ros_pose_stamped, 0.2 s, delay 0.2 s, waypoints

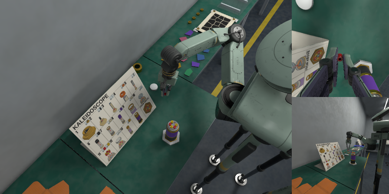R 533 53 163, -2 10 -99, -97 -25 -1, 9. Base. Camera 232 575 1088, 34 -40 -85, -80 -60 -3
pose: {position: {x: 0.5330, y: 0.0533, z: 0.1627}, orientation: {x: -0.791, y: 0.610, z: 0.040, w: 0.035}}
gripper: {position: 0.0089}
base: {forward: 0.0000, left: 0.0000, turn_left: 0.000}

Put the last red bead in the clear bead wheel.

pose: {position: {x: 0.4491, y: 0.1223, z: 0.1978}, orientation: {x: -0.793, y: 0.609, z: 0.013, w: 0.012}}
gripper: {position: 0.0080}
base: {forward: -0.0006, left: -0.0003, turn_left: 0.000}
